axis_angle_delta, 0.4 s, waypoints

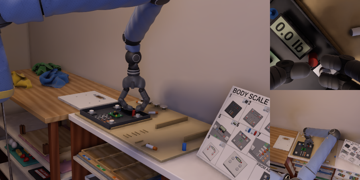R 759 -102 50, 4 0 -100, 71 -70 3, 13, tips 0 -18 159, 15 17 160, -15 17 160. Base. Camera -240 -1405 588, 59 77 -26, 80 -61 2

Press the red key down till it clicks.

position: 1.1 -0.3 0.0; rotation: -0.95 -0.29 -0.10 2.4; thumb: 0.0 -0.1 0.0; index: 0.0 0.0 0.0; middle: 0.0 0.0 0.0
base: 0.0 0.0 0.0
